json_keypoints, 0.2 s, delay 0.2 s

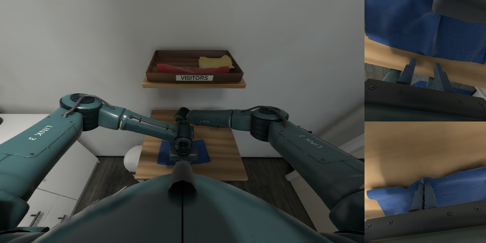R 469 -1 14, -4 0 -100, 3 -100 0, 2. L 340 -5 37, -7 -1 -100, 3 -100 0, 40. Base. Head 0 48. Camera 108 0 596, 67 0 -74, 0 -100 0
{"right": {"points": [473.0, -1.3, 133.7, 468.4, 10.0, 13.8, 469.1, -11.9, 13.7]}, "left": {"points": [348.3, -4.1, 156.3, 341.4, -34.9, 36.6, 339.5, 25.5, 36.5]}, "base": [0.0, 0.0, 0.000], "head": [0.001, 0.838]}

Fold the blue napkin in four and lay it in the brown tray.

{"right": {"points": [472.7, -2.0, 131.6, 467.6, 9.6, 11.7, 468.3, -13.3, 11.7]}, "left": {"points": [355.4, -5.0, 142.6, 347.9, -35.8, 22.9, 347.3, 24.7, 22.7]}, "base": [-0.2, -0.2, 0.000], "head": [0.003, 0.836]}
